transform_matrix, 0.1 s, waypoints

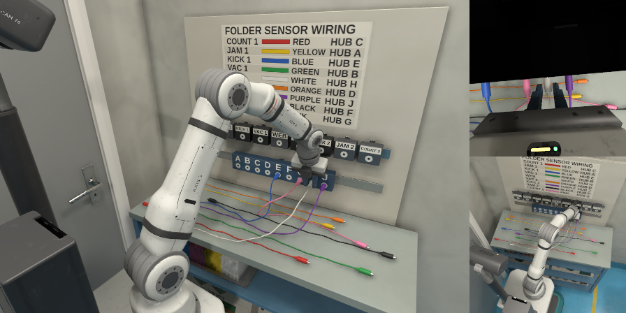R 657 -114 131, 35 4 -94, 9 -100 -1, 21. Base. Camera -228 -434 671, 73 53 -43, 58 -82 -3
matrix: 0.932 0.093 0.351 0.657 0.084 -0.996 0.041 -0.114 0.353 -0.009 -0.935 0.131; gripper: 0.021
base: 0.000 0.000 0.000

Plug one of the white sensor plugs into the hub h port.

matrix: 0.936 0.092 0.341 0.656 0.086 -0.996 0.034 -0.114 0.343 -0.003 -0.939 0.132; gripper: 0.024
